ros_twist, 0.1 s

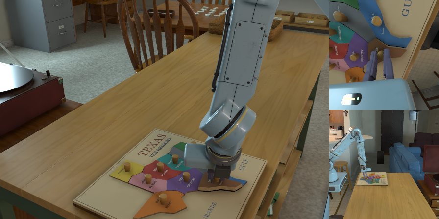R 400 112 46, 14 -35 -93, -93 -37 0, 14. Base. Camera 205 698 530, 44 -77 -47, -87 -49 0

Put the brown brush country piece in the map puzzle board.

twist: {linear: {x: 0.005, y: -0.003, z: -0.014}, angular: {x: 0.00, y: 0.00, z: 0.00}}
gripper: {position: 0.000}
cmd_vel: {linear: {x: 0.000, y: 0.000}, angular: {z: 0.00}}
